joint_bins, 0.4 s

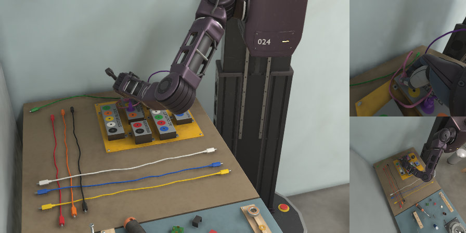R joints 56 21 133 109 -96 -43 117, -57 -457 38, -44 -43 -79, -69 72 -1, 0, tips 16 31 104, 14 48 104, 6 38 53, -8 36 47, -18 35 42. Torso joints 713. Base. Camera 1294 -310 829, -84 1 -55, 2 100 -1

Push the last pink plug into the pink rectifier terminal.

125 139 124 111 107 99 162 0 128 128 128 128 128 128 128 128 128 128 128 128 128 128 128 128 128 128 128
